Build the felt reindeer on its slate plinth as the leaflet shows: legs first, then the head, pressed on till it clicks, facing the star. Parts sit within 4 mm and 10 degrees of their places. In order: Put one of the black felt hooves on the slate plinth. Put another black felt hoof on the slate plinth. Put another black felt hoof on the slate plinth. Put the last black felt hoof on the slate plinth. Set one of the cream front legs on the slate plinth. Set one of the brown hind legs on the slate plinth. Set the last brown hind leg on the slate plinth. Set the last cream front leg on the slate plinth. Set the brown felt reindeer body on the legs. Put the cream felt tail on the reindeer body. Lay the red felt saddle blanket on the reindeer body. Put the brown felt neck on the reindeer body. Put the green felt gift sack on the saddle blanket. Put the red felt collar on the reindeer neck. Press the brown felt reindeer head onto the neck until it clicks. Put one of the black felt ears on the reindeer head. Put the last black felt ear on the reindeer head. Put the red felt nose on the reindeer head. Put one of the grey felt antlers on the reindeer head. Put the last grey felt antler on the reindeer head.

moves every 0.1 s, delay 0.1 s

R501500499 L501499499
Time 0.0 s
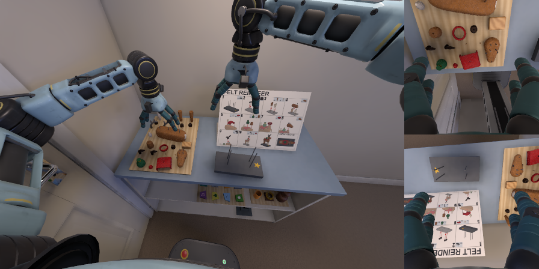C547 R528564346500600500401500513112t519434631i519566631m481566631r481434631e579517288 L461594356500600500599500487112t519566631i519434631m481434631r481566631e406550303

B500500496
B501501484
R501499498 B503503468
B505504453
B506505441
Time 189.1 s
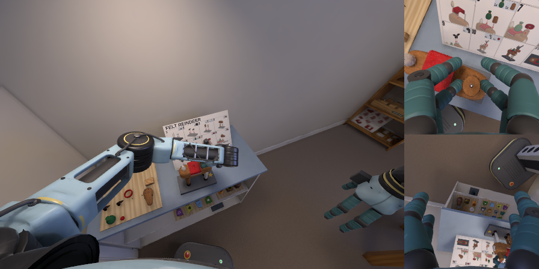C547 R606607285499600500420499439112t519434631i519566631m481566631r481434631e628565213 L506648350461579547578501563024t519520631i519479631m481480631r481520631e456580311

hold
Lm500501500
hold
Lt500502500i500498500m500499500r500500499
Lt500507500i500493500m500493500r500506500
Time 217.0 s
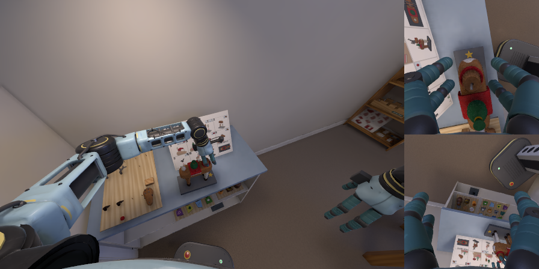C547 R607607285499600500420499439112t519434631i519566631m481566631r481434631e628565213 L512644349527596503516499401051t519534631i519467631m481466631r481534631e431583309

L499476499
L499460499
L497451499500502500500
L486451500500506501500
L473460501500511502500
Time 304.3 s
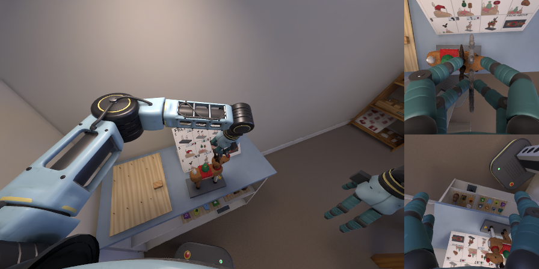C547 R606607285500600500421499439112t519434631i519566631m481566631r481434631e628565213 L524616344490596528594501533022t519519631i519481631m481490631r481510631e455554316

hold
hold
L497499499
hold
hold
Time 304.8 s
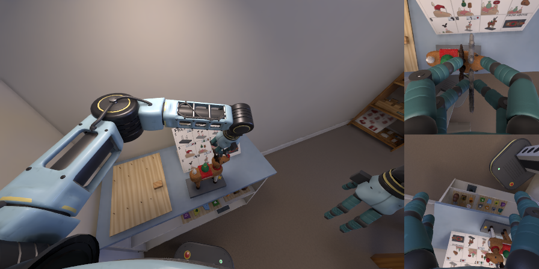C547 R606607285499600500421499439112t519434631i519566631m481566631r481434631e628565213 L524616344490596528594501533022t519519631i519481631m481490631r481510631e454554316

hold
L498500499
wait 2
L498504499501500499500
L498507499502500499500
L498510499
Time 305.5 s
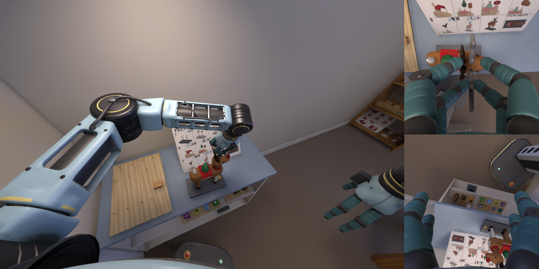C547 R606607285499600500421499439112t519434631i519566631m481566631r481434631e628565213 L523617344490595528594500533022t519519631i519481631m481490631r481510631e454554316

L498510499
L498511498
L499511498
L499512499
L499511499
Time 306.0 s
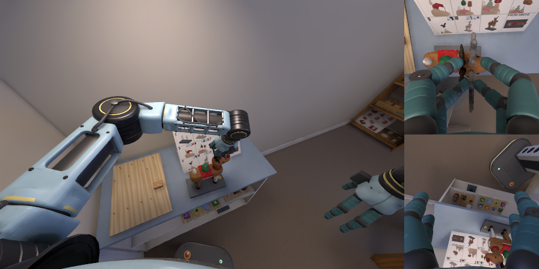C547 R606607285499600500421499439112t519434631i519566631m481566631r481434631e628565213 L523622344490595529594499533022t519519631i519481631m481490631r481510631e454556316

L499508499
hold
hold
hold
hold
Lm500498500r500502500
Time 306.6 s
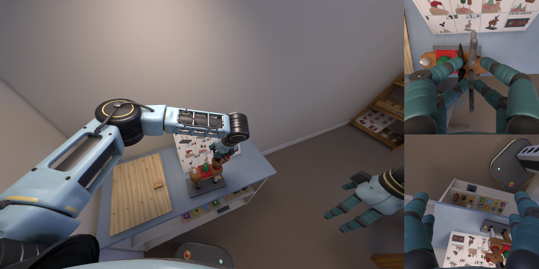C547 R606607285499600500421499439112t519434631i519566631m481566631r481434631e628565213 L523624344490595529594499533022t519519631i519481631m481489631r481511631e454558316

hold
Lm500498500r500502500
Lm500498500r500502500
Lm500498500r500502500
Lm500498500r500502500
Lm500498500r500502500
Lm500497500r500502500
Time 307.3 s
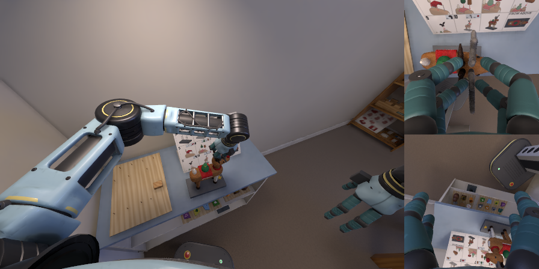C547 R606607285499600500421499439112t519434631i519566631m481566631r481434631e628565213 L523624344490595529594499533022t519519631i519481631m481486631r481514631e454558316

Lr500502500
Lm500497500r500503500
Lm500497500
Lr500503500
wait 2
L498492499
L498485499
L499475499
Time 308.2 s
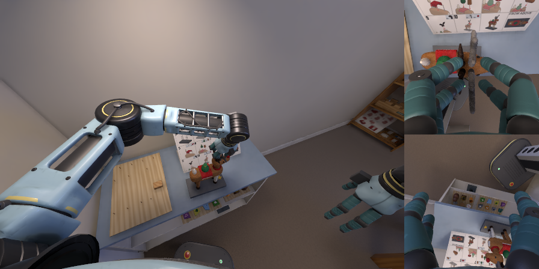C547 R606607285499600500421499439112t519434631i519566631m481566631r481434631e628565213 L523623344490595529594499533022t519519631i519481631m481482631r481518631e454557316

L499470499
L499469499
L499474499
L499482499
hold
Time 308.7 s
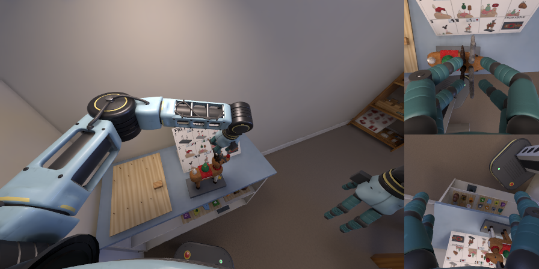C547 R606607285499600500421499439112t519434631i519566631m481566631r481434631e628565213 L523612344491595529594499533022t519519631i519481631m481482631r481518631e453552317

hold
hold
hold
L498490498t500505500i500495500m500494500r500506500
L496480498t500517500i500483500m500482500r500518500
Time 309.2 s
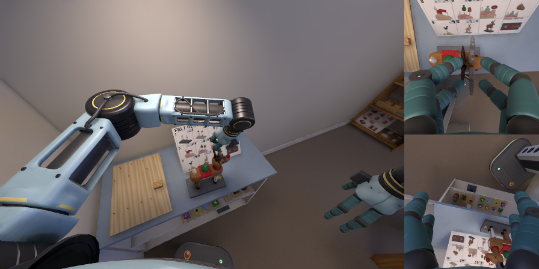C547 R606607285499600500421499439112t519434631i519566631m481566631r481434631e628565213 L524611344490595529594499533024t519520631i519480631m481481631r481519631e453552316

L485470498t500528500i500472500m500471500r500529500
L472465497t500535500i500464500m500464500r500536500e473481500
L458465496t500528500i500467499m500467499r500533499e459481499
L448468495t500519499e452484497
L442470495e447488494
